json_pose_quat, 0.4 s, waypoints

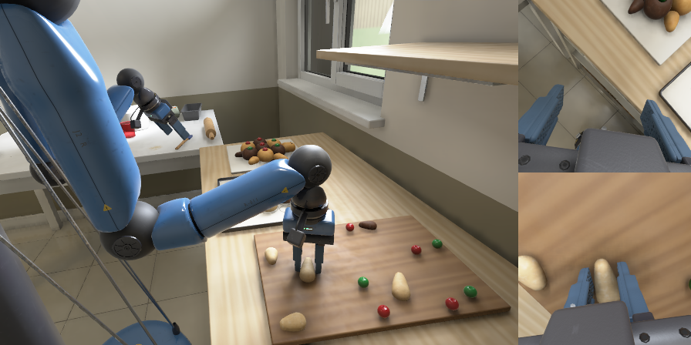R 377 -389 26, 0 0 -100, 58 -81 0, 31. L 438 251 173, 52 5 -85, 10 -100 0, 94. Base. Camera 12 -675 459, 59 68 -43, 74 -67 -6
{"right": {"position": [0.377, -0.389, 0.026], "rotation": [0.001, 0.952, 0.306, 0.000], "gripper": 0.031}, "left": {"position": [0.438, 0.251, 0.173], "rotation": [0.013, -0.961, -0.047, -0.271], "gripper": 0.094}, "base": [0.000, 0.000, 0.000]}

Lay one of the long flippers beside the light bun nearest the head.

{"right": {"position": [0.377, -0.389, 0.027], "gripper": 0.025}}
